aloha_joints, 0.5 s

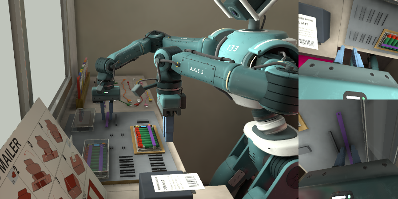R joints 96 33 -108 80 -82 76 -44, 540 -186 32, 0 0 -100, 100 -2 0, 19. L joints 100 70 -90 122 98 -96 52, 370 292 133, 0 0 -100, 0 -100 0, 24. Torso joints 361. Base. Camera 517 1170 485, -10 -96 -27, -99 11 0
[1.739, 1.227, -1.569, 2.131, 1.702, -1.678, 0.911, 0.22, 1.671, 0.572, -1.880, 1.390, -1.436, 1.335, -0.761, 0.18, 0.361, 0.000, 0.000, 0.000]

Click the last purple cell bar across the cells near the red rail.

[1.739, 1.227, -1.569, 2.131, 1.702, -1.678, 0.911, 0.22, 1.671, 0.572, -1.879, 1.390, -1.436, 1.335, -0.761, 0.00, 0.361, 0.000, 0.000, 0.000]
